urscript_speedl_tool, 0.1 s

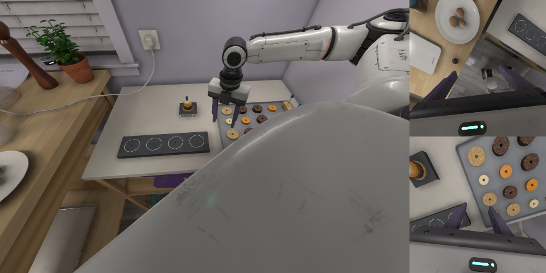R 77 425 398, 0 100 0, 92 0 -40, 66. L -419 200 30, 0 100 0, 74 0 67, 128. Base. Head -42 53. Camera 517, 0 80 60, 100 0 0

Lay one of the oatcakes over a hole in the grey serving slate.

speedl(in_tool([0.051, 0.112, 0.106, 0.02, 0.00, 0.50]), a=5) # right
rq_move(123) # right
speedl(in_tool([0.000, 0.000, 0.000, 0.00, 0.00, 0.00]), a=5) # left
rq_move(0) # left
set_base([0.000, 0.000, 0.00])
set_head([0.00, 0.00])
